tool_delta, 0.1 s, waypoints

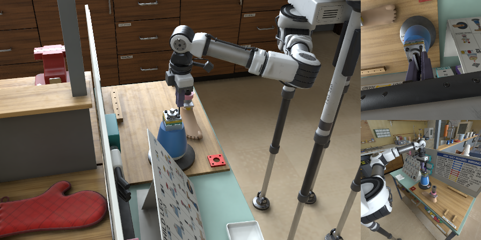R 20 798 1108, -1 100 1, 29 1 -96, 4. Base. Camera 1865, 2 62 79, 100 -3 0

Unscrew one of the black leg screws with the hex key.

R500500502500500517496 B500500500
